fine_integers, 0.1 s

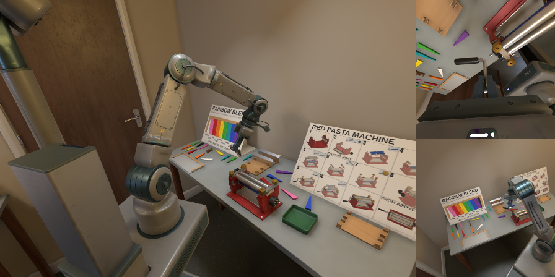R 452 -160 977, -19 45 -87, -93 -37 2, 7. Base. Camera -308 -415 1371, 82 42 -38, 41 -91 -13
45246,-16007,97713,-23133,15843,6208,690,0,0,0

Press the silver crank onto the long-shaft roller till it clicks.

46974,-11982,94679,-25120,11218,8949,28,-4,1,0
